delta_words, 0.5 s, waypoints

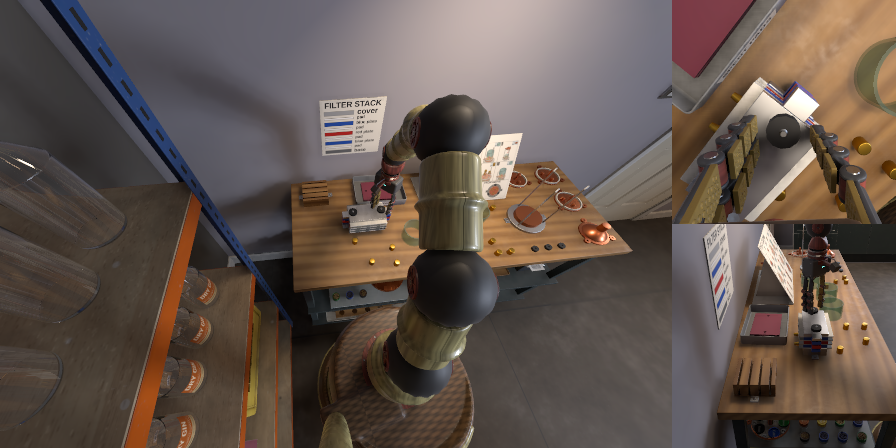R 190 803 620, -1 100 -1, 75 0 -66, 52. Base. Camera 927, 0 83 55, 100 0 0

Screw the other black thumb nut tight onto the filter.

R left 26 up 76 near 42 tipaway 0 open 42
